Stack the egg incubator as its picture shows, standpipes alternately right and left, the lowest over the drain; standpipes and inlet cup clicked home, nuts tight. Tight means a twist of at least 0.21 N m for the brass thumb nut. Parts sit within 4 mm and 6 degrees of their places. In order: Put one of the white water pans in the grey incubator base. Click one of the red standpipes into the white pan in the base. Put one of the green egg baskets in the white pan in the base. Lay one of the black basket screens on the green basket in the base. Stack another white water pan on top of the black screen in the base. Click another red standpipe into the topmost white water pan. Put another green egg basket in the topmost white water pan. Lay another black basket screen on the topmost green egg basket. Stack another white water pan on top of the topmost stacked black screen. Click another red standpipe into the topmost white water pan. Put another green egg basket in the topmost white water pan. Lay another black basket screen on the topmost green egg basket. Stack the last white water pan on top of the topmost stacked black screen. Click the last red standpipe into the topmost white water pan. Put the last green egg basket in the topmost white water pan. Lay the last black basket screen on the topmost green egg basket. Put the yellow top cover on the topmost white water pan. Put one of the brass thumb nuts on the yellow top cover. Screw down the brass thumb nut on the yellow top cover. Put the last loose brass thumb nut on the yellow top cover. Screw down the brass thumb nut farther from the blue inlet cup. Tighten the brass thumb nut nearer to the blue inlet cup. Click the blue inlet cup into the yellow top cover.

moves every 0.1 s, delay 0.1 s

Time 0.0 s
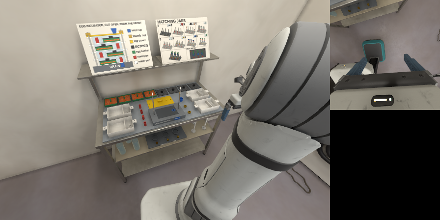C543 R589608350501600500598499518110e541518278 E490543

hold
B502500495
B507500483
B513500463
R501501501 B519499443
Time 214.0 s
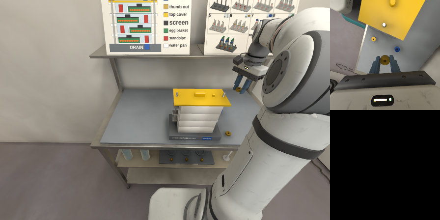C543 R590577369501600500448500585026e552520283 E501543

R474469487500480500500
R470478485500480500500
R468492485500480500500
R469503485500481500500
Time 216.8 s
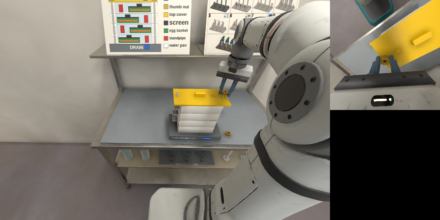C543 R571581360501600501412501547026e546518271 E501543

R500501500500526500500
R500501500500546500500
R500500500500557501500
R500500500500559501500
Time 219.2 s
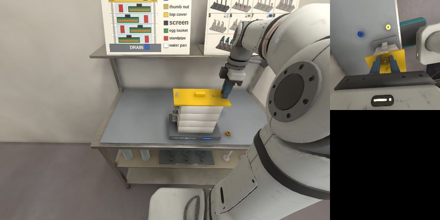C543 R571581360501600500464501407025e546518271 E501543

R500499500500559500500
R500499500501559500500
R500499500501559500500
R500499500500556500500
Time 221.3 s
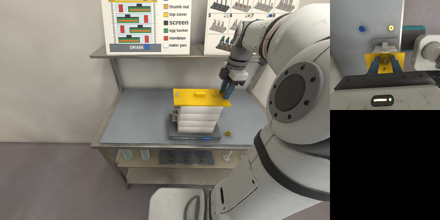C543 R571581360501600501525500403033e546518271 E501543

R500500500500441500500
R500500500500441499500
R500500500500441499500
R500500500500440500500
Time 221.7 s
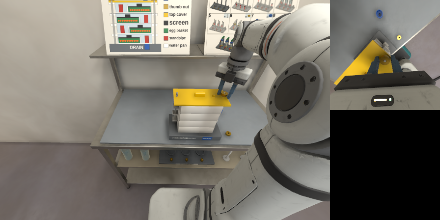C543 R571581360501600501588499453033e546518271 E501543

R500500500500440500500
R501499500500441500500
R500499500500441499500
R500500500500441500500
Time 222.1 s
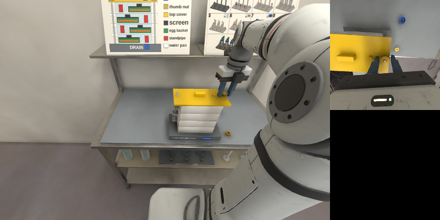C543 R571581360501600501594499533033e546518271 E501543

R500500500500440500500
R500500500500441500500
R500500500500441499500
R500500500500441499500
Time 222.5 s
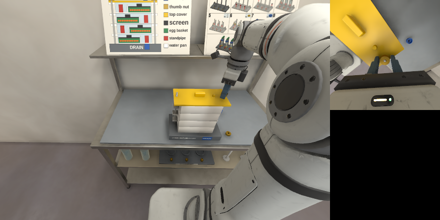C543 R571581360501600501539499592033e546518271 E501543

R500500500500440500500
R500500500500440500500
R500500500500441500500
R500499500500441500500
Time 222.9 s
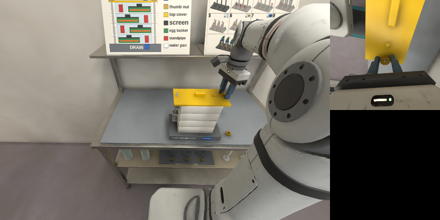C543 R571581360501600500457500590033e546518271 E501543

R500499500500445500467
R500500500500463500500
R500500499500488500500
R500500499500520500500
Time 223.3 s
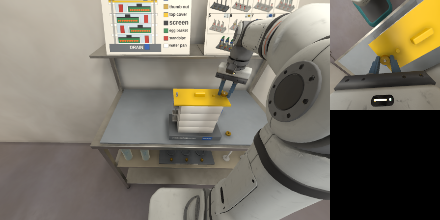C543 R571581360501600500412501548027e546518271 E501543

R500500499500545500500
R500500499500557500500
R500500499500560500500
R500500500500560500500
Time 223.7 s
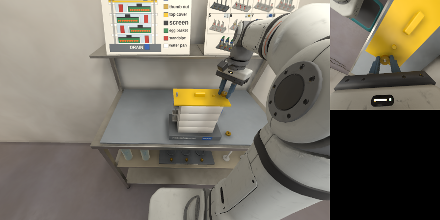C543 R571581360501600500455500589027e546518271 E501543

R500500500500560500500
R500500500500559500500
R500500500500559500500
R500500500500559500500
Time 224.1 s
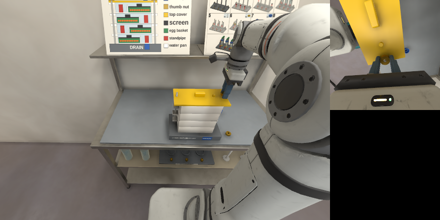C543 R571581360501600500536499593027e546518271 E501543

R500500500500560500500
R500500500501560500500
R500500500501560500500
R500500500500559500500
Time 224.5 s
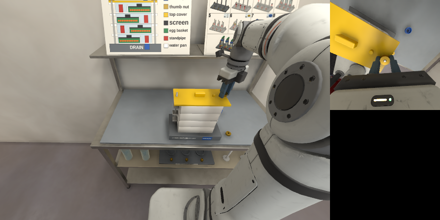C543 R571581360501600501593499536027e546518271 E501543

R500500500500559500500
R500500500500559500500
R500500500500560501500
R500500500500560501500
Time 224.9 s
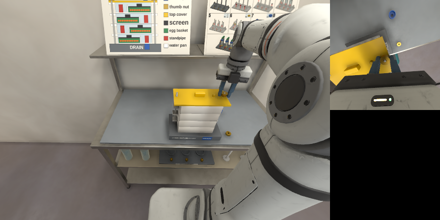C543 R571581360501600500589499455027e546518271 E501543

R500499500500560500500
R500499500500559500500
R501499500500559500500
R501499500500560500500
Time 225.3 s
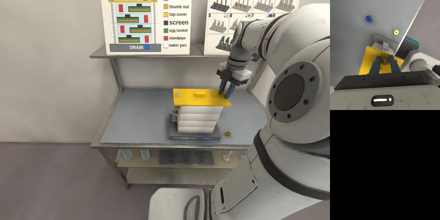C543 R571581360501600500527500404027e546518271 E501543

R501499500500560500500
R501499500500560500500
R501499500500559500500
R501499500500559500500
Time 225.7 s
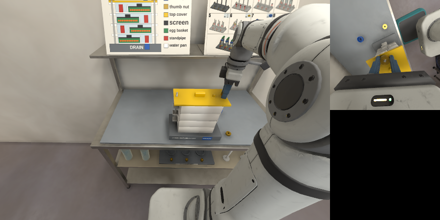C543 R571581360501600500446501416027e546518271 E501543

R500499499500559500500
R500499499500560500500
R500499499500556500500
R500499499500537500500
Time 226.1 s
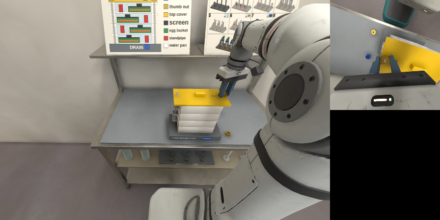C543 R571582360501600500401501483027e546518271 E501543

hold
hold
hold
R500500499500500500515
R500500499500496500506
